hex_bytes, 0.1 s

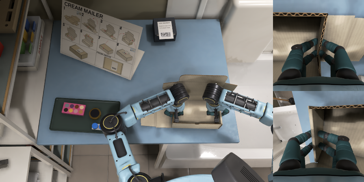R 391 1246 462, 36 93 -1, -93 36 4, 3, tips 19 -14 130, 19 5 123, -19 6 123, -19 -13 131. L 178 1275 468, 0 100 0, -100 0 3, 0, tips 18 7 130, 19 -7 130, -19 -7 130, -19 7 130. Base. Camera 2159, 0 91 41, 100 0 0

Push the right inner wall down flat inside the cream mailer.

7FC7F87FD800800800EB08007E67FD80081F80480081E8048007E67FF800800800800800800FFF800800800800800800800800800800800800800800800
